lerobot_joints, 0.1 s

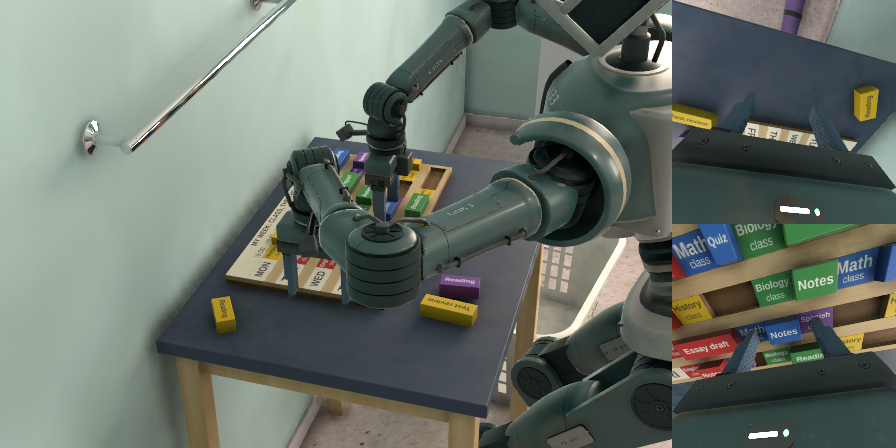R joints 102 12 -117 91 -78 66 60, 448 -17 35, 0 0 -100, 23 -97 0, 74. L joints 104 76 -107 121 91 -85 -32, 370 329 90, 0 0 -100, 97 23 0, 75. Torso joints 274. Base. Camera -343 1368 983, 47 -71 -52, -85 -53 -3
{"right_j1.pos": 101.6, "right_j2.pos": 11.8, "right_j3.pos": -116.9, "right_j4.pos": 90.7, "right_j5.pos": -77.6, "right_j6.pos": 66.0, "right_j7.pos": 60.3, "right_grip.pos": 67, "left_j1.pos": 103.7, "left_j2.pos": 75.6, "left_j3.pos": -107.5, "left_j4.pos": 120.9, "left_j5.pos": 90.9, "left_j6.pos": -84.9, "left_j7.pos": -32.3, "left_grip.pos": 69, "t1.pos": 273.8, "forward.pos": 0.0, "left.pos": 0.0, "turn_left.pos": 0.0}

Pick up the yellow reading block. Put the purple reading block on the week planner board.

{"right_j1.pos": 101.6, "right_j2.pos": 11.8, "right_j3.pos": -116.9, "right_j4.pos": 90.7, "right_j5.pos": -77.6, "right_j6.pos": 66.1, "right_j7.pos": 60.3, "right_grip.pos": 70, "left_j1.pos": 103.7, "left_j2.pos": 75.6, "left_j3.pos": -107.4, "left_j4.pos": 120.9, "left_j5.pos": 91.0, "left_j6.pos": -84.9, "left_j7.pos": -32.3, "left_grip.pos": 70, "t1.pos": 273.7, "forward.pos": 0.0, "left.pos": 0.0, "turn_left.pos": 0.0}
